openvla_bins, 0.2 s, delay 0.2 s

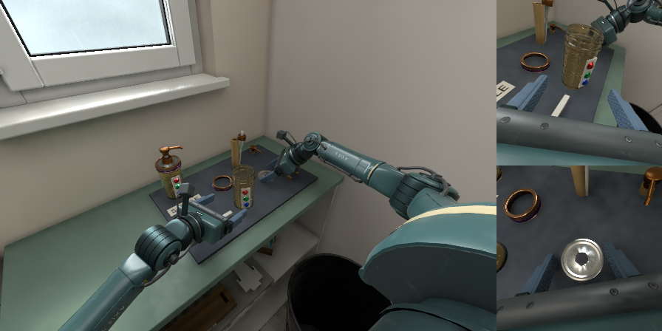R 68 26 776, -66 44 61, 33 -55 76, 75. L -58 106 560, 49 -19 85, 85 31 -42, 95. Base. Head -31 36. Camera 500, 0 -81 -59

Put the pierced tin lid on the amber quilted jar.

128 128 128 128 129 129 161 128 128 128 128 128 128 220 128 128 128 128 128
